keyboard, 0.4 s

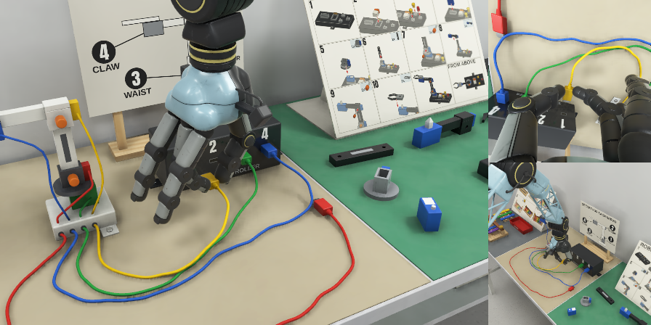R -54 393 647, -6 100 6, -76 0 -65, 12, tips 0 -20 175, 30 105 172, 0 15 177, -30 104 172. Camera 465, -1 50 87, 100 2 0

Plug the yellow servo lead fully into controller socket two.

> d12 f9 w42 e3 x11 index 0 -3 1 ring 0 -6 2
